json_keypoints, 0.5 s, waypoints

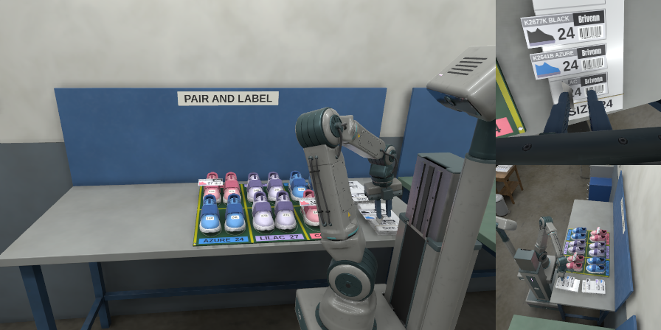R -169 -274 57, -19 1 -98, -98 8 19, 22. Base. Camera 402 646 585, -9 -94 -34, -100 9 1
{"arm": {"points": [-145.7, -275.6, 174.8, -148.4, -276.1, 53.0, -189.6, -272.5, 61.2]}, "base": [0.0, 0.0, 0.000]}

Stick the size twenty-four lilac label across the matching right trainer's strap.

{"arm": {"points": [-143.8, -276.3, 155.1, -134.1, -277.6, 33.6, -175.9, -274.2, 37.5]}, "base": [0.2, 0.0, 0.000]}
